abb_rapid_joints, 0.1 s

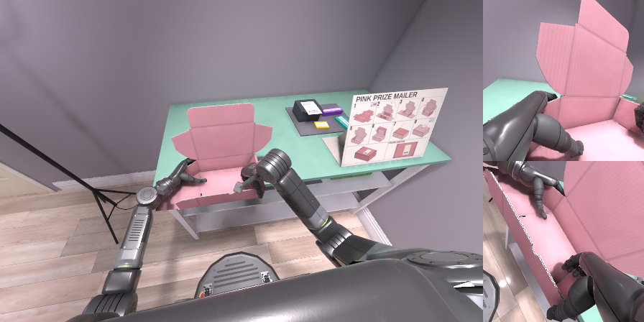R joints 18 16 -29 124 15 -103 13, 371 -110 845, -13 -14 -98, 90 39 -18, 79, tips 15 -1 125, 21 92 126, 4 94 126, -12 89 121, -25 93 107. L joints 9 13 -8 88 88 -41 -25, 495 79 825, 16 -86 -49, -91 7 -42, 73, tips 26 -3 123, 21 -92 126, 4 -92 126, -12 -93 122, -27 -95 107. Torso joints 305. Base. Head -10 50. Camera 79 -11 1390, 61 -11 -78, -17 -98 1
T_ROB_R: MoveAbsJ [17.6,16.1,-29.3,124.5,15.3,-103.0,13.1], vmax, fine, tool0;
T_ROB_R: g_MoveTo 78.7;
T_ROB_R: Set_thumb [15.5,-0.9,125.2];
T_ROB_R: Set_index [21.0,91.6,126.2];
T_ROB_R: Set_middle [3.9,94.2,125.6];
T_ROB_R: Set_ring [-12.1,89.3,121.2];
T_ROB_R: Set_little [-25.1,93.4,107.4];
T_ROB_L: MoveAbsJ [8.5,13.3,-8.3,88.1,87.7,-41.1,-25.1], vmax, fine, tool0;
T_ROB_L: g_MoveTo 73.4;
T_ROB_L: Set_thumb [25.9,-3.5,123.3];
T_ROB_L: Set_index [21.3,-91.9,125.6];
T_ROB_L: Set_middle [4.4,-91.8,125.6];
T_ROB_L: Set_ring [-12.3,-93.0,121.5];
T_ROB_L: Set_little [-27.2,-94.6,107.2];
Set_torso [305.1];
Set_base [0.0,0.0,0.0];
Set_head [-10.0,50.0];

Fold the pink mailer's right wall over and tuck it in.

T_ROB_R: MoveAbsJ [17.0,20.1,-28.6,124.9,20.8,-100.4,6.5], vmax, fine, tool0;
T_ROB_R: g_MoveTo 84.7;
T_ROB_R: Set_thumb [15.5,-3.9,124.2];
T_ROB_R: Set_index [21.0,96.6,125.2];
T_ROB_R: Set_middle [3.9,97.2,124.6];
T_ROB_R: Set_ring [-12.1,97.3,121.2];
T_ROB_R: Set_little [-27.1,95.4,106.4];
T_ROB_L: MoveAbsJ [8.2,12.4,-8.1,86.6,88.8,-41.2,-28.3], vmax, fine, tool0;
T_ROB_L: g_MoveTo 86.4;
T_ROB_L: Set_thumb [10.7,9.8,120.4];
T_ROB_L: Set_index [21.4,-92.1,125.6];
T_ROB_L: Set_ring [-12.3,-92.9,121.5];
T_ROB_L: Set_little [-28.0,-94.9,106.5];
